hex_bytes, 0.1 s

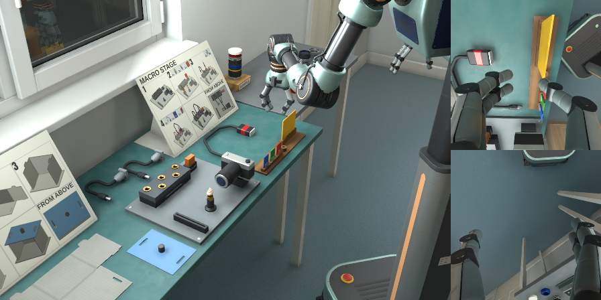R 688 805 1786, 0 100 0, -97 0 -23, 126, tips 0 -75 146, 12 74 147, -12 74 147. L 178 882 1609, -1 100 -3, 83 -1 -55, 37, tips 0 28 145, 12 -27 147, -12 -27 146. Base. Camera 1744, 0 55 84, 100 0 0

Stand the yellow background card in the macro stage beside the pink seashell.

8008008008008008000008008008008008008008008008008DC86F80B80F8147F6B48800800800800800800800800800800800800
